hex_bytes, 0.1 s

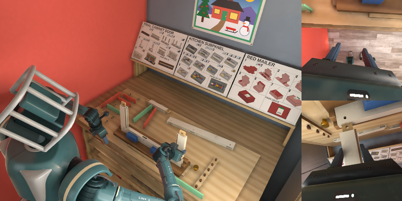R 180 993 880, 53 53 66, -78 -1 63, 49. L -246 1025 982, 16 97 19, 66 4 -75, 66. Base. Camera 1154, 2 61 80, 100 -3 0

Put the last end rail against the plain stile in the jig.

8377FF822800800800A40800800800800800800663800800800
